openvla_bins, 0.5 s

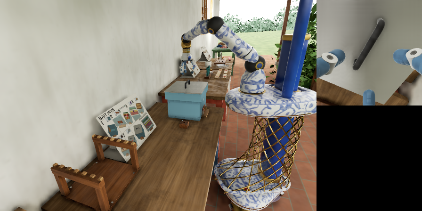R 227 -267 1411, 7 93 35, -91 -8 41, 70, tips 0 -43 147, 37 21 147, -37 21 147. Base. Camera 649, -8 -92 -38

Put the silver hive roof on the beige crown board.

done
